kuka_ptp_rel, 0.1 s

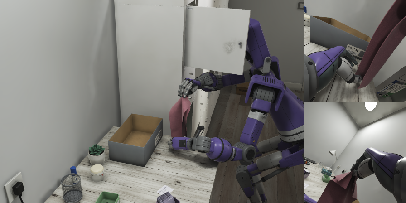R joints 111 -12 -66 86 -163 31 -132, 484 373 291, 34 77 -53, 22 49 85, 0, tips 13 40 124, 22 49 125, 5 51 127, -13 47 122. L joints 45 29 45 94 76 -89 14, 496 414 42, 26 -81 -53, -95 -31 0, 40, tips 15 -20 125, 21 -74 126, 4 -74 125, -12 -75 122. Torso joints 258. Camera 165 1802 947, 29 -86 -43, -95 -32 -1

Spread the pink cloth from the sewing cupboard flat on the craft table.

L: PTP_REL {A1 0.12, A2 0.17, A3 -0.24, A4 -0.06, A5 0.48, A6 -0.49, A7 -0.19}
L: GRIP(29.5)
L: SET_thumb({thumb_x 0.0, thumb_y -2.0, thumb_z 0.0})
L: SET_index({index_x 0.0, index_y 2.0, index_z 0.0})
L: SET_middle({middle_x 0.0, middle_y 2.0, middle_z 0.5})
L: SET_ring({ring_x 0.0, ring_y 2.1, ring_z 0.0})
